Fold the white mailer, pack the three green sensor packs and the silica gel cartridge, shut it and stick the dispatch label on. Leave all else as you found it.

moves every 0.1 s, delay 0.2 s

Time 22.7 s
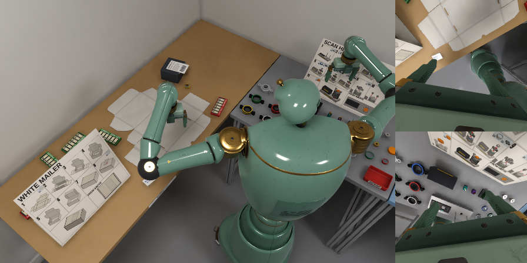C554 R668803549500600500600500505110e703768489 L464797469499600501598501518110e450771406

hold
B501500503
B503502511
L500500500 B507503522
B510505533
B513506544
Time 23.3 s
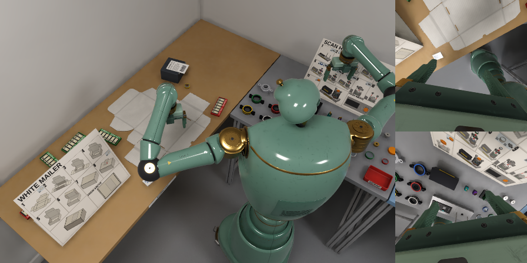C554 R663803553500600501600500508110e700768493 L462797467499600501598501521110e449771403

B516508553
R500499499 B519509562
B521511570
B523512576
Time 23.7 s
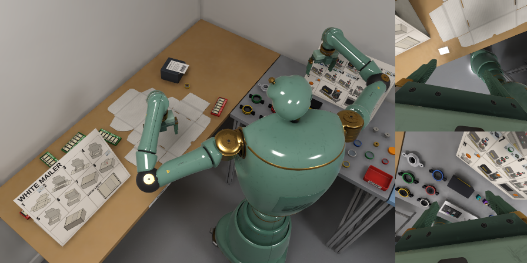C554 R639803569500600500597500522110e684768516 L453797454499600501594501535110e450771389

B524512578
B524513581
B524513583
B524513582
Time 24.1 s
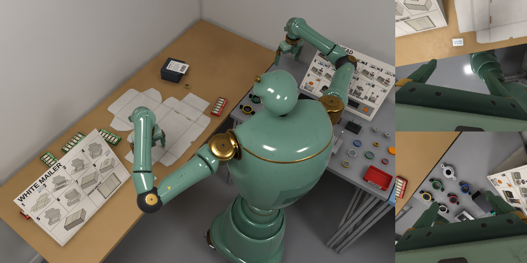C554 R598803587500600500590500544110e654768545 L442797433499600500583501555110e454771369

B524512579
B523512575
B521511569
B519510563
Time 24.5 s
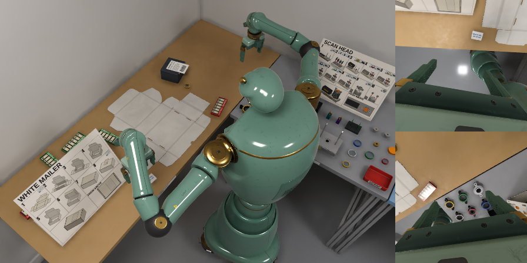C554 R553803594500600500577500563110e617768567 L436797409499600500569500573110e463771349

B516508554
B514507545
B511505534
B507503523
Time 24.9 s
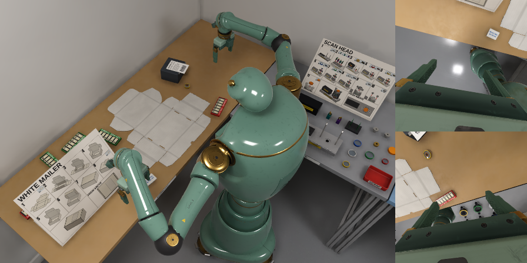C554 R521803593500600500566500575110e589768576 L436797392499600500556500583110e472771337

B503501512
hold
hold
hold
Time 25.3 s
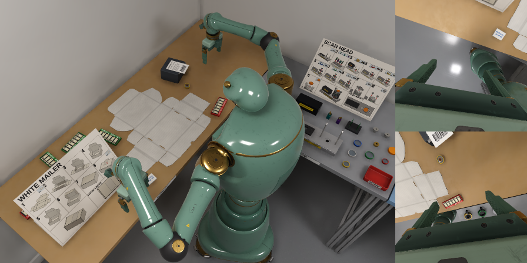C554 R512803592500600500563500578110e581768578 L437797387499600500552500585110e475771334

hold
hold
hold
hold
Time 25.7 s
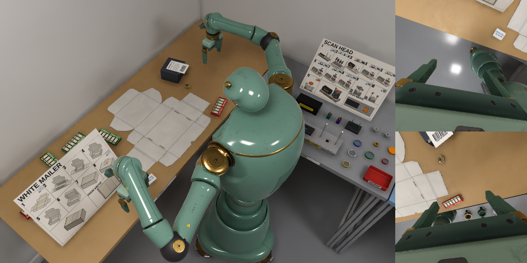C554 R512803592500600500563500578110e581768578 L436797387499600500552500585110e474771334

L500500500
L501502501
L501503502501501499500
L502505503502502498500
L502506504503502498500
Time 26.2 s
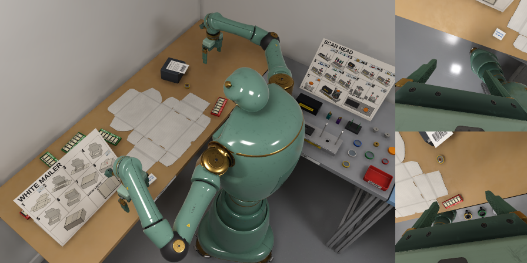C554 R513803592500600500563500578110e581768578 L437798388499600500552500585110e474772334

L502508506503502498500e499512501
L503509508504503498500e497512504
L503511510504504497500e497514503
L504512512505504497500e498512503
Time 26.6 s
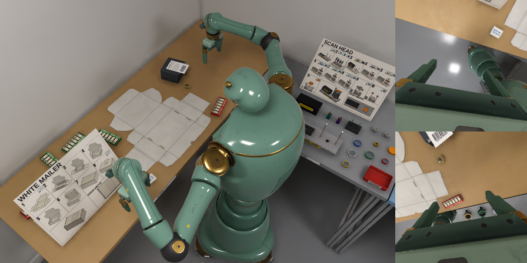C554 R513803592500600500563500578110e581768578 L437801390503600504555495583110e474776335

L505513514505504497500e497516503
L505513517506506497500e495517506
L505513519507507497500e494519508
L506513522507508497500e493518508
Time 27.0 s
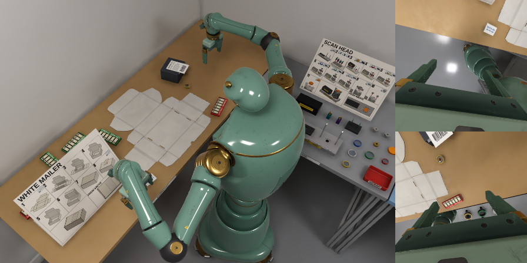C554 R513803592500600500563500578110e581768578 L439806395508599511560487579110e472782337

L507514524507509497500e491518510
L507513527508510496500e490519511
L508512530508511497500e489519513
L509511532508512498500e487518515
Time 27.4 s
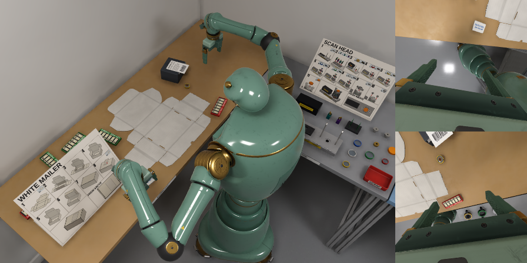C554 R513803592500600500563500578110e581768578 L442812405514597519569476569110e468789341

L510509534508513498500e485517517
L511507535508514498500e484517519
L512506536508515499500e483515521
L513505537508516500500e482513522
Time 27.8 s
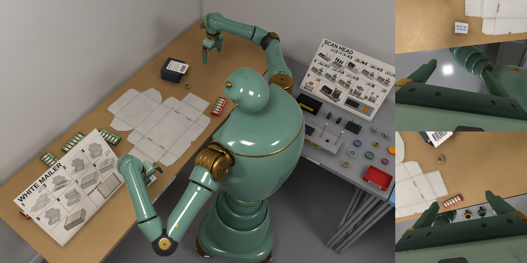C554 R513803592500600500563500578110e581768578 L446816420523594526579467552110e462795348

L515503537508517501500
L515501535507517502500
L516500534506517502500e479503524
L516500532505518503500e478498525
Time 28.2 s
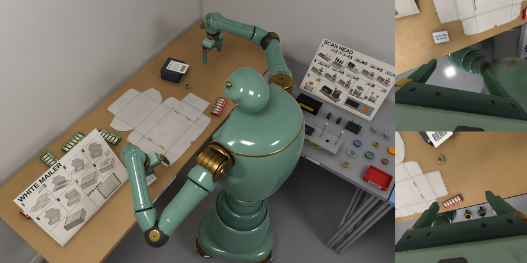C554 R513803592500600500563500578110e581768578 L452818435529591529589463527110e454799358

L517500529504518504500e479495524
L516500526504518505500e480493524
L515500523503517505500e481490522
L515500520502517505500e482487522
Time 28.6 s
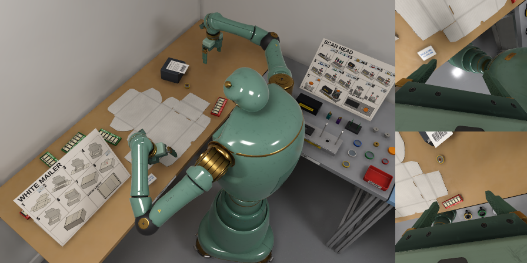C554 R513803593500600500563500578110e581768578 L459818448532591526594467501110e445797368

L513501516501516506500e483484520
L511502512500515507500e484482518
L509502509499515507500e485478517
L507503507499514507500e488478515
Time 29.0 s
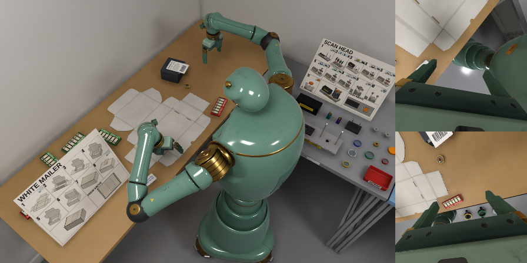C554 R513803592500600500563500578110e581768578 L465819456529594520594476477110e437791377

L504504504498512507500e489477513
L502504501497511507500e490478511
L500503499497510507500e492478511
L499503498497509507500e494478509
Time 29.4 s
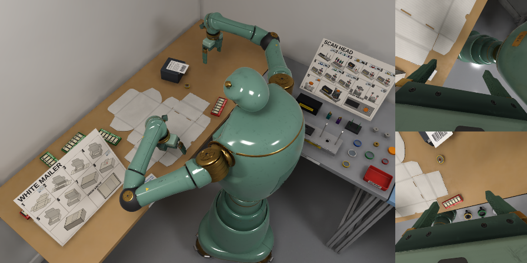C554 R513803592500600500563500578110e581768578 L467820458522597512590485459110e432782384

L498504497497508506500e495478507
L497503496497507506500e496480506
L495503496497506505500e497482505
L495502496497505505500e498483505
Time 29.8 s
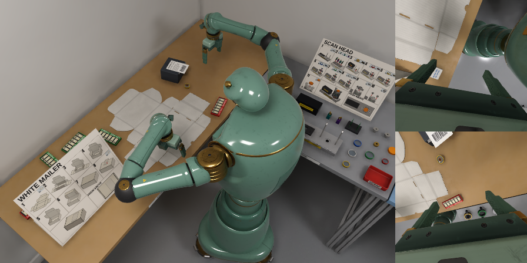C554 R513803592500600500563500578110e581768578 L466822457513599505585491448110e430773387

L495502495498504505500e499485502
L496501495498504504500e499487500
L496501496498503503500e499489500
L496500497498502502500e500491503
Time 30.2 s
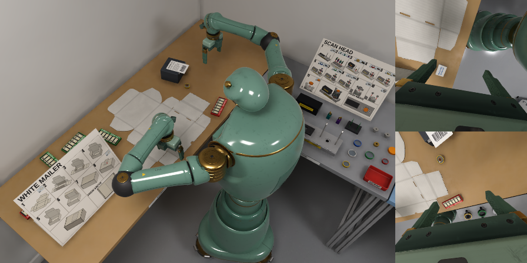C554 R513803593500600500563500578110e581768578 L464824455506600501582495443110e430767388

L498500497e500494500
L499500498499501501500
hold
hold
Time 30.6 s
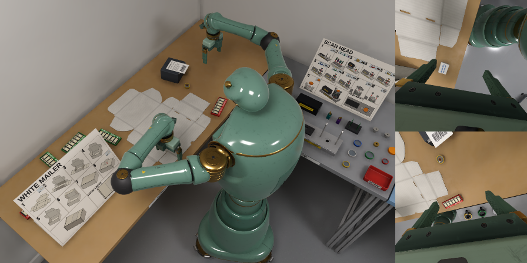C554 R513803592500600500563500578110e581768578 L463824454503600498580496441110e430764388

hold
R493507491501500501500 L507511509500500500479
R484515482501500501495 L513522518500500500460
R476523473501499502500 L518531525500500500460
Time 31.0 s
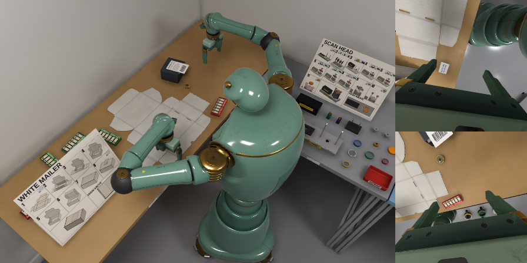C554 R512804591499600501563500578110e581769578 L463825455503600498580496440105e429765391

R471527467502499503497 L520535529500500500460
R469530463502499503500 L522537530500500501464
R469530463502499503497 L522538530501500501472
R469530464502499504500 L521538529501500500500
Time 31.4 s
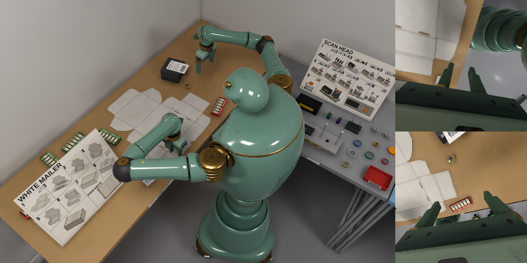C554 R500815579496600503562500578102e573775578 L471839466503600497580496440029e428773409

R468530463502499504497e473523490 L519537525501500500495
R468530463502500503500e471524487 L513536516
R468530463502500503497 L507534508
R469529463502499504500 L502527502
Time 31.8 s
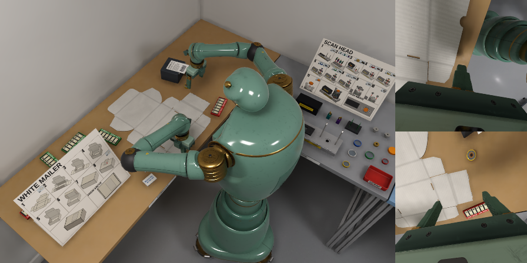C554 R486828564492599506562500579096e561783574 L479855476503600497580496440000e432785422

R468530463503499504497 L501520500
R468530464503499504500 L500510499
R468530464502499503497 L500505499500500500500
R469530466502499503500
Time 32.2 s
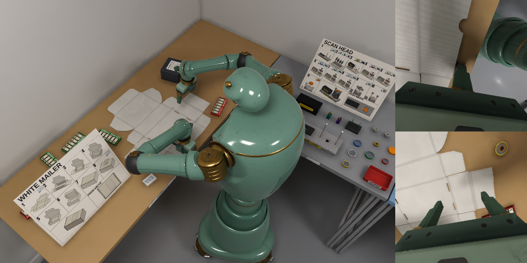C554 R473840549488599510561500579090e548792566 L480862477502600499580497440000e433790422

R471532468502499503500
R479534477502500503500
R489534488501500502500
R496529496
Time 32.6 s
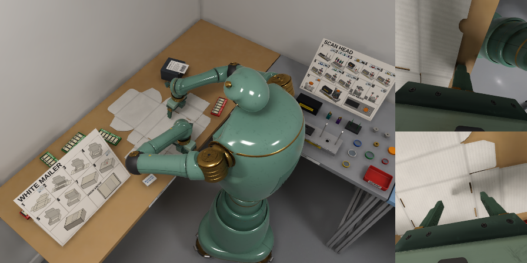C554 R461854536485598512560499580087e538800555 L480862477503600499580497440000e433790422

R499521499500500501503
R500511501
R501507502500500500497
hold
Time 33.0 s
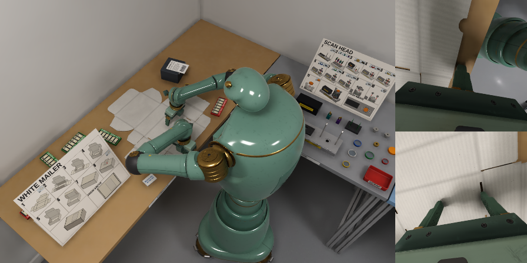C554 R460861535483598513560500580090e537804552 L480862477502600499580497440000e433790422

hold
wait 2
L499503503500502499500
L497501506501504499500
L495501508
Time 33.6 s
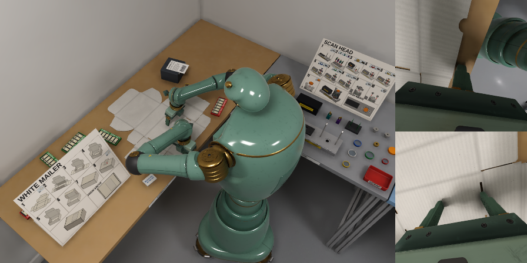C554 R460861535483598513560500580087e537804552 L480862477502600499580497440000e433790422

L494500508501501501500
L494497507504501504500
L494493506507501508500
L495490505509500512500
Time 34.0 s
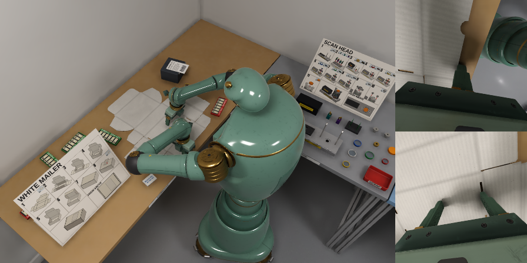C554 R460861535483598513560500580086e537804553 L479862479502600499578498437000e433790422

L495488506511500515500
L494487506512500516500
L492487507513500516500e501501504
L491487509512500515500e501502504
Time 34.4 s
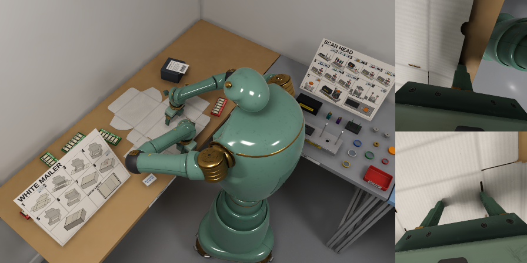C554 R460861535483598513561500580086e537804553 L477858480486598512576519438000e433788424

L491488508509500512500
L489487508506500508500
L487488509503500504500
L484489511500500500500
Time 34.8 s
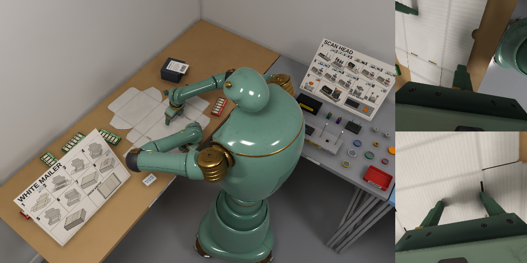C554 R460861535483598513561500580086e537804553 L474853483468591527571542443000e433788425

L482491513498500498500
L482491513496500495500
L482490513495500493500
L481494514495500493500
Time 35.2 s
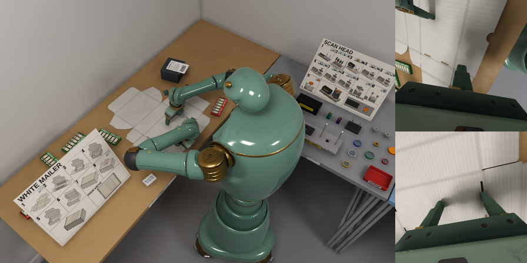C554 R460861535483598513561500580086e537804553 L467849488468591527571541443000e432784424

L479501516496500494500
L480508515496500494500
L481512513496500494500
L484514511496500495500
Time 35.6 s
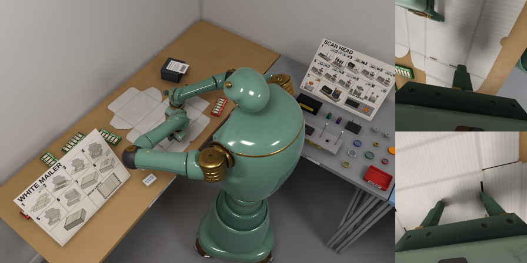C554 R460861535483598513561500580086e537804553 L459848494477595520574530440000e431782424

L488514509497500497500
L493513506499500498500
L496510503
hold
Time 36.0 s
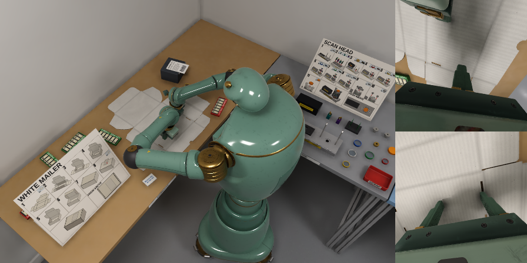C554 R460861535483598513561500580086e537804553 L453854499483598514576522438000e433785426

hold
hold
L516495489498501497500
L532491478495502494500
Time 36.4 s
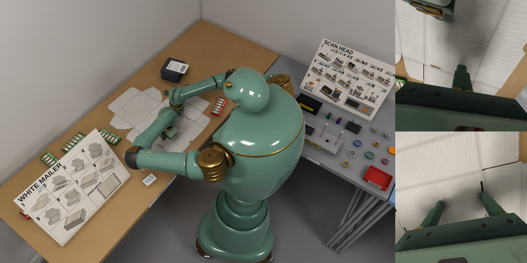C554 R460861535483598513561500580086e537804553 L453855499483598515576522438000e433786426

R502507500496500496500 L544491472493502492500
R502508500493500491500 L550494473493501491500
R502509500492500489500 L555498478493501491500
R502509500492501489500 L555502486493500491500
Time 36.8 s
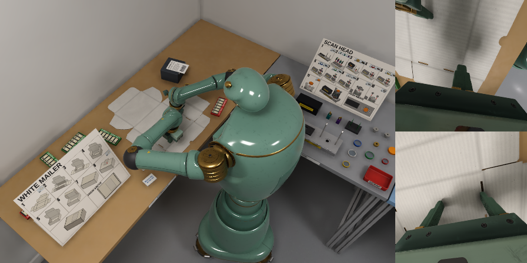C554 R460861535487599510560500580086e535803552 L466853490492599508576511436000e432783425

R502509500492501489500 L549506507495500494500
R501509500493502490500 L542509527497500496500
R501509501495502494500 L533513538
L525516536
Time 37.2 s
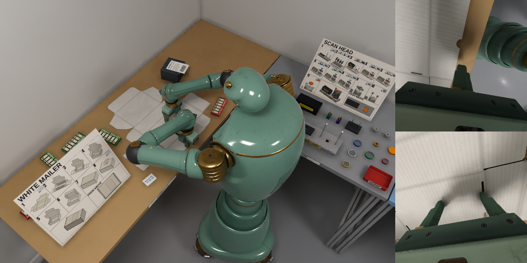C554 R460862535502600499560500580086e529800547 L487854488501600500576500435000e437786438

L514519523501500500500
R502510501500501499500 L505518510
L499511502
L499504500
